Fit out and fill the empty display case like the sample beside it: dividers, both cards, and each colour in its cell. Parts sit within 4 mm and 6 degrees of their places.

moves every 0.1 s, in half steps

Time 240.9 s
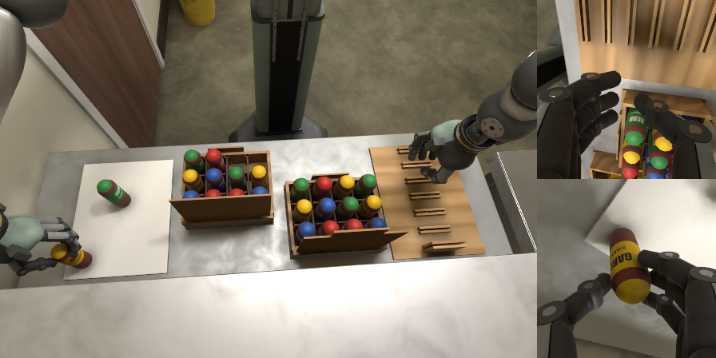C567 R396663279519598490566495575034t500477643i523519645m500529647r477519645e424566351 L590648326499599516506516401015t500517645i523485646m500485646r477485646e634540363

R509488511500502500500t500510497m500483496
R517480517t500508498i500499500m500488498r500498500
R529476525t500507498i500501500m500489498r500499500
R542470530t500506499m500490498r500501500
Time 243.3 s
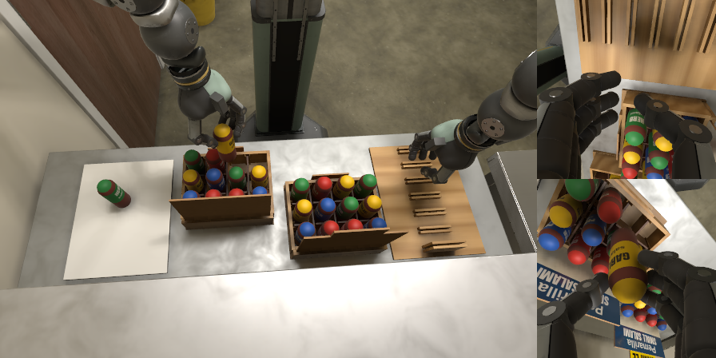C567 R482633336518598490566495575035t500474645i523520646m500527647r477520646e401549366 L590648326499599516506516401015t500517645i523485646m500485646r477485646e634540363

R524552524t500503499i500502500e517528486
R512556516t500502499r500502500e512530492
R504548507m500494498
R500534503m500493498
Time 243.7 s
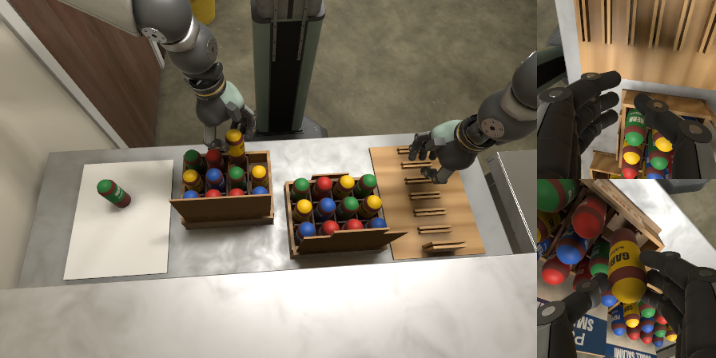C567 R485645339519598490566495575036t500473645i523522646m500527647r477521646e404555364 L590648326499599516506516401015t500517645i523485646m500485646r477485646e634540363

R500518503t500505499i500499500m500493498r500499500
Rt500508498i500498499m500492498r500498499
R500498503t500510497r500497499
Rt500509498i500498500
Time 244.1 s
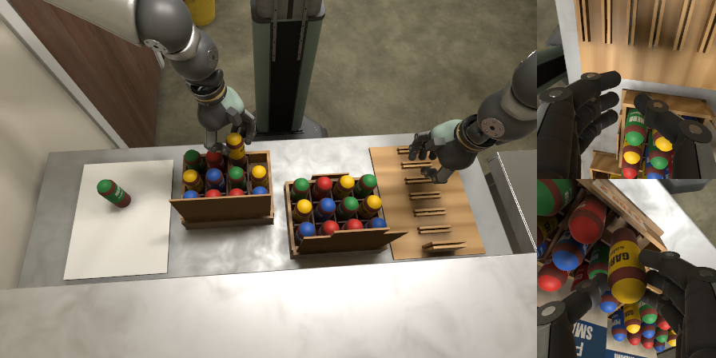C567 R485648339519598490566495575035t500474645i523520645m500527647r477520646e404556364 L590648326499599516506516401015t500517645i523485646m500485646r477485646e634540363

Rt500507498m500491498r500499500
Rm500492498
R498498501t500505499i500501500r500501500
R497498500t500504499
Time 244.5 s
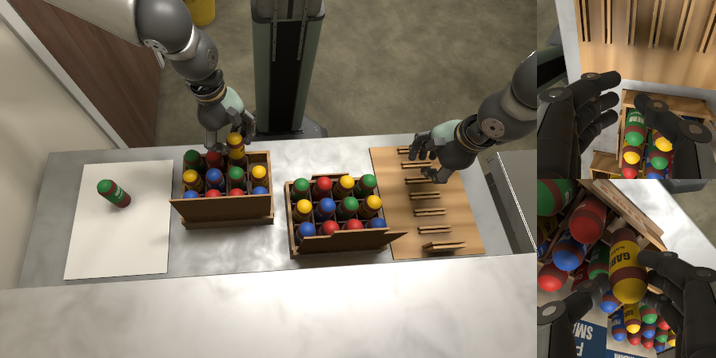C567 R485648339519598490566495575035t500475645i523519646m500528647r477519645e404556364 L590648326499599516506516401015t500517645i523485646m500485646r477485646e634540363

R499498498m500493498
Rt500503499
hold
Rt500505499m500491498
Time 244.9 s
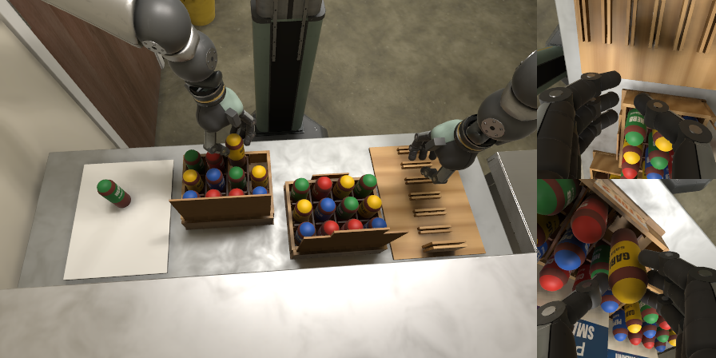C567 R485648338519598490566495575036t500474645i523520646m500527647r477520645e403556364 L590648326499599516506516401015t500517645i523485646m500485646r477485646e634540363

R500500503t500506498
R497508503t500507498i500499500m500491498
R497520503501500502500
R498530501
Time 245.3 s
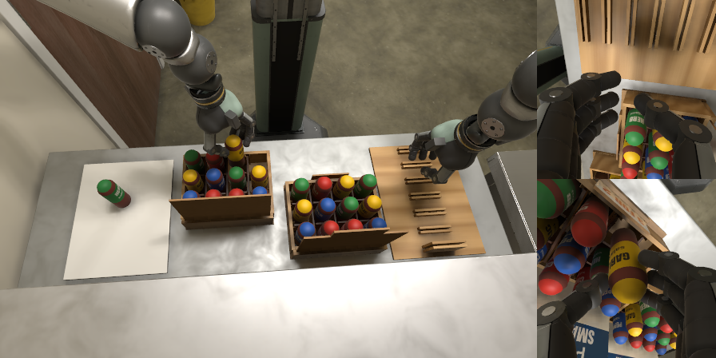C567 R485650339518598491566495575035t500474645i523520646m500527647r477520645e404558364 L590648326499599516506516401015t500517645i523485646m500485646r477485646e634540363

R500538500
R500540503
R500536503
R500530503
